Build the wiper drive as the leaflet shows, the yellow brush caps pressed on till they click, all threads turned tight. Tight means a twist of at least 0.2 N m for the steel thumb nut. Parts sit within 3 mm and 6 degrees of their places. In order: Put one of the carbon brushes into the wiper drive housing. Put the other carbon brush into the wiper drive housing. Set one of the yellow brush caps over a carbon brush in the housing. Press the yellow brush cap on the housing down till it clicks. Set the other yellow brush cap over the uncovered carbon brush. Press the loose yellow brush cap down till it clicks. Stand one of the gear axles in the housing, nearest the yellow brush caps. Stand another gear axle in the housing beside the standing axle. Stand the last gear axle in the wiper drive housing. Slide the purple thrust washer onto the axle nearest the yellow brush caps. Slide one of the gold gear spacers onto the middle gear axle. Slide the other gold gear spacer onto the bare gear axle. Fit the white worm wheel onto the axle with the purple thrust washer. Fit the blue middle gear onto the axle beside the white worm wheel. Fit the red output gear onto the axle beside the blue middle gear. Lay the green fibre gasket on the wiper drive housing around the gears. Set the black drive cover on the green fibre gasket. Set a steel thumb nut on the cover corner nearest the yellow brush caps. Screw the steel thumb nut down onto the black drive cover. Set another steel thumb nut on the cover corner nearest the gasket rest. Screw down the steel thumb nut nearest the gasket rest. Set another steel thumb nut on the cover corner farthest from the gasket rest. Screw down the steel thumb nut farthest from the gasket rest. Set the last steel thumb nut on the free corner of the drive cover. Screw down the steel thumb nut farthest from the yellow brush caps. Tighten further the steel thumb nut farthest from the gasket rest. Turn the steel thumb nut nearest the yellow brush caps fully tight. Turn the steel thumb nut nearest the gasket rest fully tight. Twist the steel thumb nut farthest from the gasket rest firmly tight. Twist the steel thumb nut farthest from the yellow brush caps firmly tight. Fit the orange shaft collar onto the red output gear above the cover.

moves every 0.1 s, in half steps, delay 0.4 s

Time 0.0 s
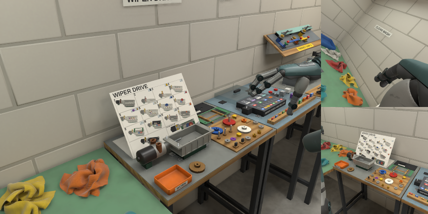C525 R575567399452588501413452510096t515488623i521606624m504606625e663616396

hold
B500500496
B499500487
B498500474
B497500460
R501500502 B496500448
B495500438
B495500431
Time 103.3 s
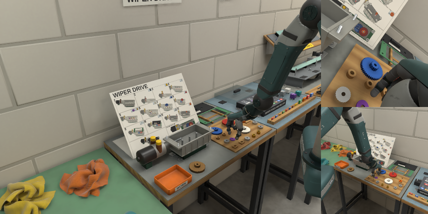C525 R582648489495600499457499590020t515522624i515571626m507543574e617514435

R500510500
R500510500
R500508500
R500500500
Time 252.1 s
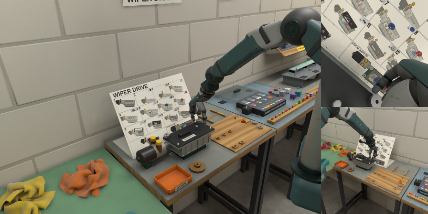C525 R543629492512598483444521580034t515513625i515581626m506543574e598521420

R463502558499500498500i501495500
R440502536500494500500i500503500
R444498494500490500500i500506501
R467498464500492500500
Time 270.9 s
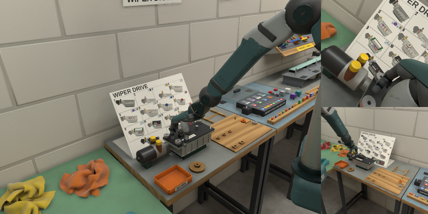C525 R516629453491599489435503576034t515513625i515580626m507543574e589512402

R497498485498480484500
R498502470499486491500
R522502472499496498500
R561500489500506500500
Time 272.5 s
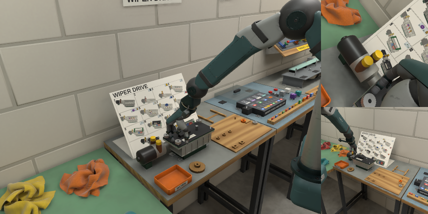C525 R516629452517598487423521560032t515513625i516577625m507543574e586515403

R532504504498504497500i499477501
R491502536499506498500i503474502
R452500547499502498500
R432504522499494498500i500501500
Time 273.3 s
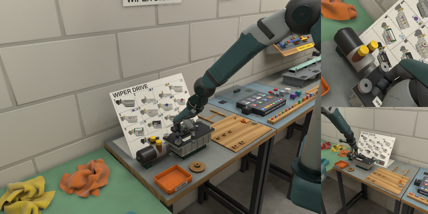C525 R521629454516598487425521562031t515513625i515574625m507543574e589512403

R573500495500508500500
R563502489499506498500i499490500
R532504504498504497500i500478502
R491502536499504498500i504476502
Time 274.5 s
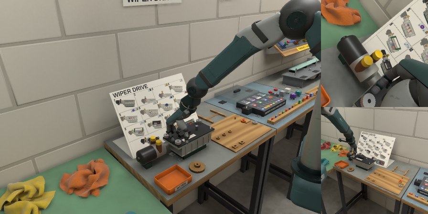C525 R515629451517598488422521559033t515513625i515579625m507543574e586515403

R532504504498504497500i499478501
R491502536498504497500i503476501
R452502547499502498500i502491500
R432504522500494500500i501501501
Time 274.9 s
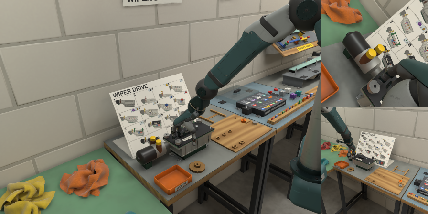C525 R523628448515598488423519561043t515513625i516599624m507543574e590510400

R443498496i500505501
R471496491501496502500
hold
hold
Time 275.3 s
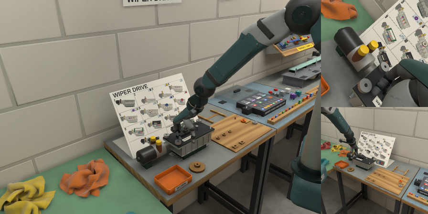C525 R521629454516598487425521562031t515513625i515575625m507543574e589513403

R501500494
R501500477499496498500
R506500464499494498500
R539500475500500500500
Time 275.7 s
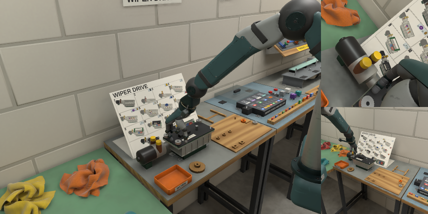C525 R515629453516598487423520560033t515513625i515580626m507543574e586516403

R570498492500508500500
R570500494
R553504492i499484500
R516504516499504498500i502475501
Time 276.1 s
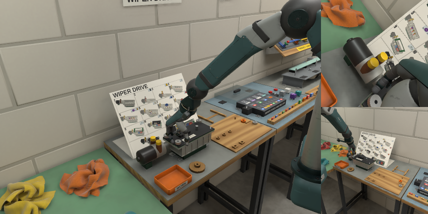C525 R516629448517598488421521558033t515513625i515580626m507543574e586514401

R474500546499504498500i503482500
R441502542499500498500i501498500
R433502509500492500500i500504501
R453498469501490502500i500506500
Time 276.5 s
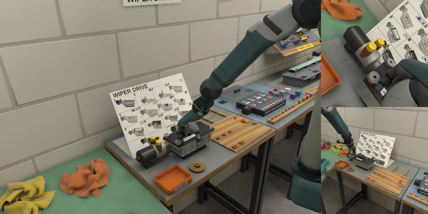C525 R528629448516598487424521561036t515513625i514584625m507543574e591509400

R487498455501492502500
R536500472500500500500
R571498493500508500500
R571500493i499498500
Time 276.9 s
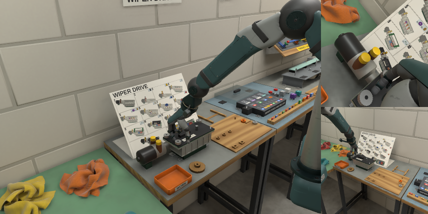C525 R516629453517598487423521560033t515513625i515578626m507543574e587515403

R555504490i498485501
R515504514498504497500i501476502
R471500545499504498500i503483501
R441502542499500498500i501497500
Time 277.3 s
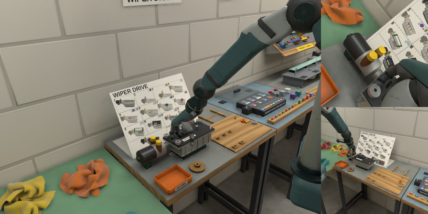C525 R523628449515598488423520561043t515513625i516598624m507543574e589511401

R434500508500492500500i500504500
R455498471501490502500
R489498457501492502500
R536500472500500500500
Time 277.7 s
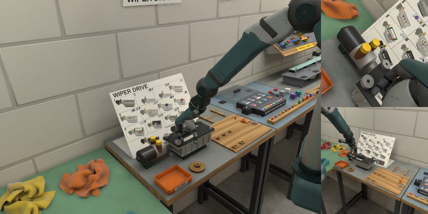C525 R523629454516598486425521563031t515513625i515575625m507543574e590511403

R570498492500508500500
R571500493
R552504490499504498500i499484501
R513504515499504498500i503477501
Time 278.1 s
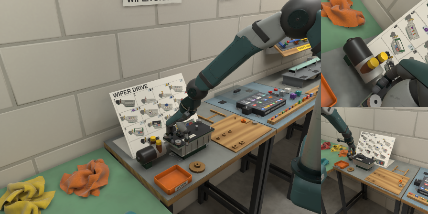C525 R516629448517598488421521558033t515513625i515580625m507543574e586515402

R471500548499504498500i503487500
R441502542499500498500i501499500
R433502506500492500500i500504500
R455498468501490502500
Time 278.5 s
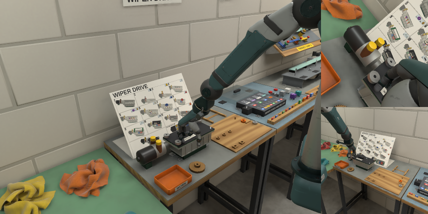C525 R528629448516598487424520562035t515513625i514582625m507543574e592509400

R489498457501492502500
R537498473500500500500i500501500
R571498493500508500500
R571500493i499497500
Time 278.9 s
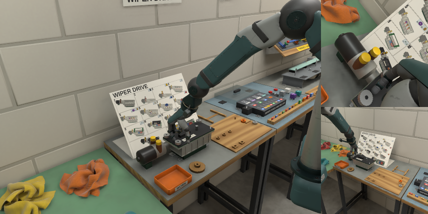C525 R516629453517598487423521560033t515513625i515578625m507543574e587515403

R552504490i499484501
R512504513499504498500i502477502
R472500547499504498500i502487500
R443502541499500498500i500499500
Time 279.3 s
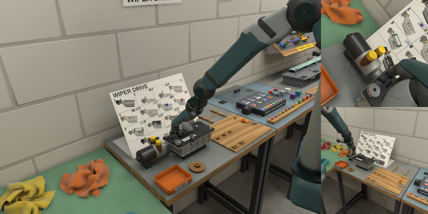C525 R521628449516598488423520560041t515513625i516594624m507543574e589511401

R434500508500492500500i500504500
R453498469501490502500
R489498457500492500500
R536500472500500500500i500501500
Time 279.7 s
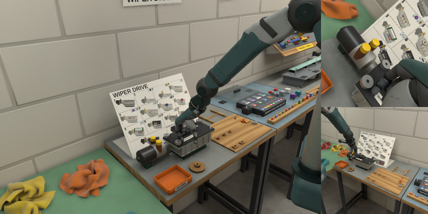C525 R523629454516598487425521563031t515513625i515575625m507543574e590511403

R571498493500508500500
R571500493
R552504490499504498500i499484501
R513504515499504498500i503477502
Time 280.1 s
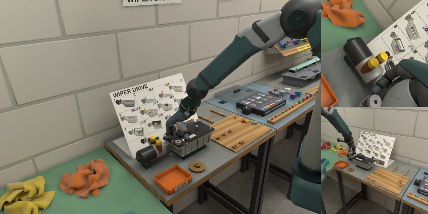C525 R516629448517598488421521558033t515513625i515580625m507543574e586515402

R478500548500506500500i502487500
R475502547499504498500i500499500
Ri500504500
R501498502
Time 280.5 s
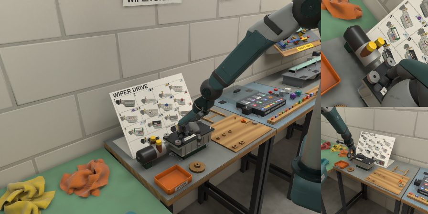C525 R528629448516598487424520562035t515513625i514582625m507543574e592509400

Ri500503500
R496500501
R468498493501496502500
R443496482501490502500
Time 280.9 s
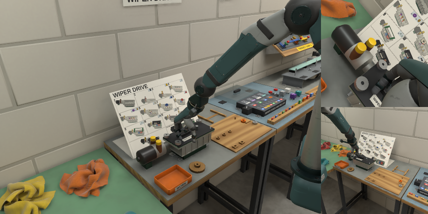C525 R524629455516598486426521563033t515513625i515578625m507543574e590513404

R453498465500488500500
R487502458500492500500
R538500470501500502500
R572498490501508502500
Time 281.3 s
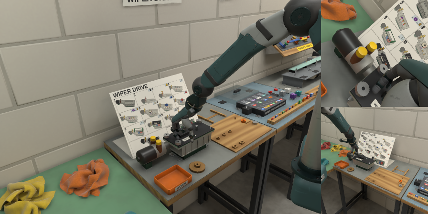C525 R520628454516598487424520562034t515513625i515580625m507543574e589513404

R570500494
R551504493i499482501
R516502516498504497500i502474502
R478500545499506498500i503481500
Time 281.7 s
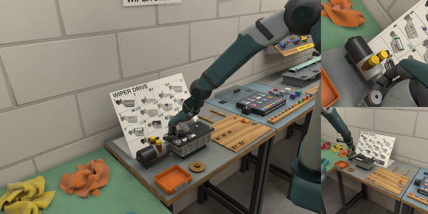C525 R519628448515598489422519559039t515513625i517590625m507543574e587512401

R475502547i500497500
Ri500504500
Ri500506500
Ri500504500
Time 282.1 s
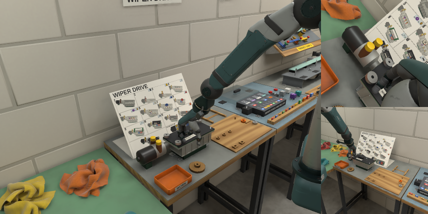C525 R526628450515598487424520562033t515513625i515577625m507543574e592509401

R500496503
R510474510500504500500
R527452517500508503500t500506500i500495500
R554460535501518504500
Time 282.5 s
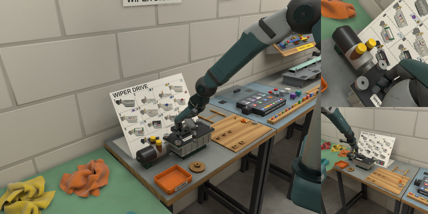C525 R524628454516598487425520563033t515513625i516579625m507543574e590512403

R577486553502524506500i500495500
R591506565502528506500t500505499i500495500
R594512566502528506500t500505499i500495500
R593514564502530506500t501517496i502484496m500500498
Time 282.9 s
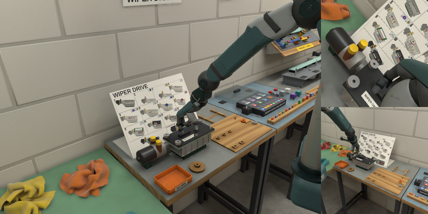C525 R527622457514598487428519566030t515516625i515577625m507543574e593509403

R593516564502530506500t500505499i500495499m499500500
R594516566503528505500t499497501i499503501m500500501
R594514566503528505500t499492502
R595514564503528505500i499505501
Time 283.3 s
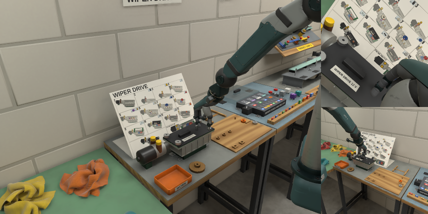C525 R545623470506599486442515580020t516522624i516571625m507543574e601506406

R595514564505528507500
R594514566505526507500
R593514564503526505500
R595514564503526505500
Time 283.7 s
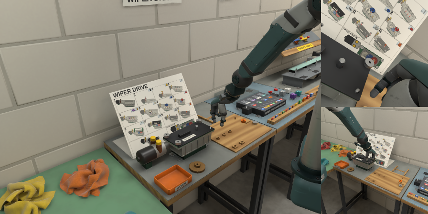C525 R563626483499599487459512590018t515523624i515570625m507543574e608506412

R595514564506526505500
R594514563506526505500
R593514561505524504500
R594516563505524504500
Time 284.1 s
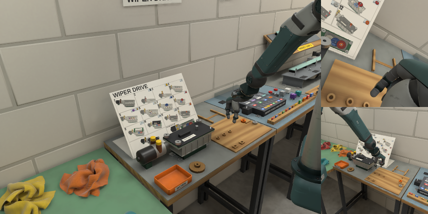C525 R582629496493599490477508597020t515522624i515571625m507543574e616509419

R594516563506524505500
R593522561506522505500
R585528557505520504500
R561546540504514502500
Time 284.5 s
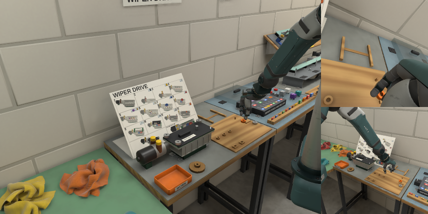C525 R600632509488599495495504600020t515522624i515571625m507543574e624513425

R535556522503508500500
R515540507
R506516501
hold
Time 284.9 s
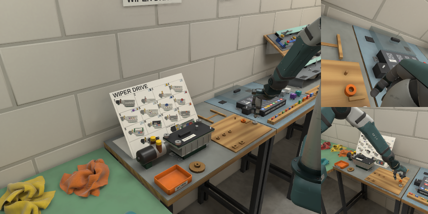C525 R617637522484599501511501599020t515522624i515571625m507543574e631520432

hold
R500510500
R500522500t500506500i500495500
R500528500
